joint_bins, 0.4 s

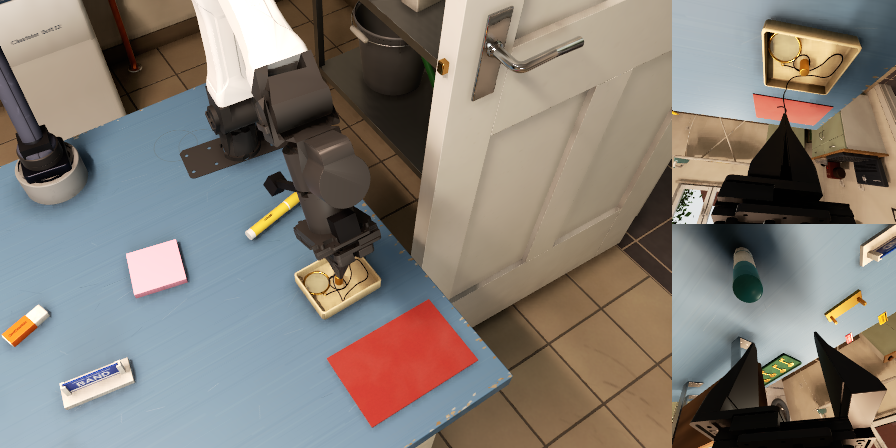R joints 8 -11 116 51 89 30, 337 -235 118, 39 7 -92, 32 93 21, 75. L joints -3 -1 117 34 92 2, 407 322 82, 50 6 -87, -9 100 1, 0. Camera 814 143 785, -55 24 -80, 43 90 -2

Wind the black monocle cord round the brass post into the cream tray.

128 128 128 128 128 128 255 112 137 151 96 123 115 0
